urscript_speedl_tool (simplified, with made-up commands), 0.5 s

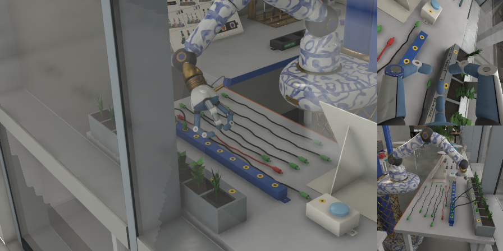R 50 843 1538, 38 64 -67, -81 -12 -58, 36, tips 0 -26 132, 23 13 132, -22 13 133. Base. Camera 1013, -2 47 88, 100 5 0

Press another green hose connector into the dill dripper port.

speedl(in_tool([-0.081, -0.012, 0.070, 0.00, 0.00, 0.00]), a=5)
rq_move(105)
set_thumb([0.000, -0.053, 0.028])
set_index([0.049, 0.028, 0.029])
set_middle([-0.047, 0.026, 0.028])
set_base([0.000, 0.000, 0.000])
